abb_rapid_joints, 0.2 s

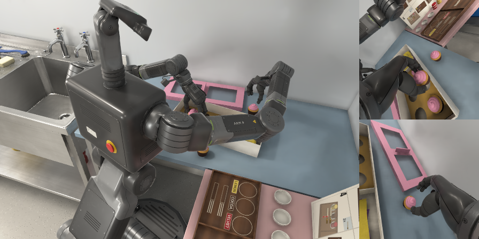R joints 74 32 -59 56 91 -72 -44, 625 -209 107, -1 1 -100, 50 87 0, 54, tips 15 12 125, 23 81 125, 7 81 126, -10 40 66, -21 39 60. L joints 60 17 -60 116 70 -82 -1, 324 -69 123, -1 0 -100, -5 100 0, 42, tips 14 -18 124, 24 -75 126, 6 -74 125, -10 -41 59, -21 -40 54. Torso joints 320. Base. Camera -394 -568 857, 58 47 -66, 63 -77 1
T_ROB_R: MoveAbsJ [74.4,32.0,-58.6,56.0,91.1,-72.2,-44.2], vmax, fine, tool0;
T_ROB_R: g_MoveTo 54.1;
T_ROB_R: Set_thumb [14.5,12.0,124.6];
T_ROB_R: Set_index [23.5,81.2,125.2];
T_ROB_R: Set_middle [6.6,81.0,125.7];
T_ROB_R: Set_ring [-9.7,39.8,65.9];
T_ROB_R: Set_little [-21.2,39.2,60.1];
T_ROB_L: MoveAbsJ [60.2,17.1,-60.2,116.3,70.1,-81.9,-1.0], vmax, fine, tool0;
T_ROB_L: g_MoveTo 41.9;
T_ROB_L: Set_thumb [13.8,-17.5,124.4];
T_ROB_L: Set_index [24.0,-74.5,125.7];
T_ROB_L: Set_middle [5.9,-74.3,125.1];
T_ROB_L: Set_ring [-9.7,-41.3,59.2];
T_ROB_L: Set_little [-21.5,-40.2,53.6];
Set_torso [320.0];
Set_base [0.0,0.0,0.0];

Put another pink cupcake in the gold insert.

T_ROB_R: MoveAbsJ [74.9,30.9,-58.5,53.4,90.7,-72.0,-45.7], vmax, fine, tool0;
T_ROB_R: g_MoveTo 54.3;
T_ROB_R: Set_thumb [14.6,12.8,124.6];
T_ROB_R: Set_index [23.4,81.4,125.2];
T_ROB_R: Set_middle [6.6,81.1,125.7];
T_ROB_R: Set_ring [-9.8,39.6,65.1];
T_ROB_R: Set_little [-21.0,38.7,60.0];
T_ROB_L: MoveAbsJ [61.4,16.3,-59.4,110.0,71.0,-80.7,-5.8], vmax, fine, tool0;
T_ROB_L: g_MoveTo 26.9;
T_ROB_L: Set_thumb [14.5,-22.7,123.7];
T_ROB_L: Set_index [23.8,-71.8,125.5];
T_ROB_L: Set_middle [5.8,-72.4,124.8];
T_ROB_L: Set_ring [-9.7,-41.6,59.2];
T_ROB_L: Set_little [-21.0,-39.7,54.1];
